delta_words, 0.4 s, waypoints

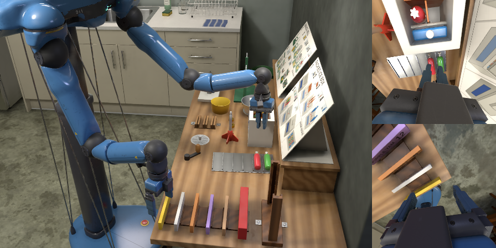R -121 947 1001, 0 100 0, -52 0 -86, 94. L 301 909 1428, 3 99 -13, 90 -9 -42, 16. Base. Camera 1063, -2 53 85, 100 3 0

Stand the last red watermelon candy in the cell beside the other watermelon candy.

R right 0 L left 16 down 92 near 13 tipaway 7 ccw 18 tipleft 3 B500500500
